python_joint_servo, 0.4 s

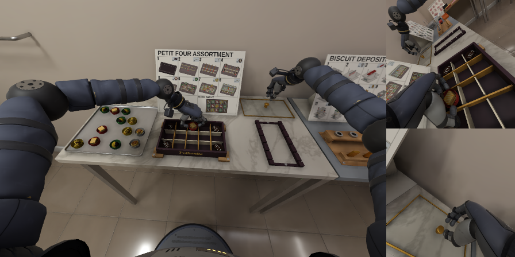R joints 84 42 -78 54 72 -57 16, 741 -377 76, 1 0 -100, 100 -3 1, 14, tips 15 32 124, 24 62 125, 7 61 125, -10 40 66, -21 39 59. L joints 95 28 -107 85 119 -44 -40, 555 20 28, 1 0 -100, -12 99 0, 27, tips 17 -18 107, 17 -75 108, 6 -45 64, -10 -42 57, -22 -41 52. Torso joints 630. Base. Head 2 48. Camera 129 3 490, 67 3 -74, 4 -100 0
right.servo_j([1.459, 0.732, -1.363, 0.945, 1.260, -0.997, 0.274])
right.gripper.move(0.014)
right.move_thumb(0.015, 0.032, 0.124)
right.move_index(0.024, 0.062, 0.125)
right.move_middle(0.007, 0.061, 0.125)
right.move_ring(-0.010, 0.040, 0.066)
right.move_little(-0.021, 0.039, 0.059)
left.servo_j([1.654, 0.485, -1.875, 1.481, 2.077, -0.764, -0.700])
left.gripper.move(0.027)
left.move_thumb(0.017, -0.018, 0.107)
left.move_index(0.017, -0.075, 0.108)
left.move_middle(0.006, -0.045, 0.064)
left.move_ring(-0.010, -0.042, 0.057)
left.move_little(-0.022, -0.041, 0.052)
torso.move(0.630)
base.move(0.000, 0.000, 0.000)
head.move(0.039, 0.837)

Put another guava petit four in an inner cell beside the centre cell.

right.servo_j([1.459, 0.733, -1.363, 0.947, 1.260, -0.997, 0.276])
right.move_index(0.024, 0.062, 0.126)
left.servo_j([1.670, 0.493, -1.868, 1.491, 2.079, -0.776, -0.687])
left.gripper.move(0.030)
left.move_thumb(0.016, -0.016, 0.107)
left.move_index(0.017, -0.077, 0.108)
left.move_middle(0.006, -0.044, 0.070)
left.move_ring(-0.010, -0.040, 0.062)
left.move_little(-0.021, -0.039, 0.055)
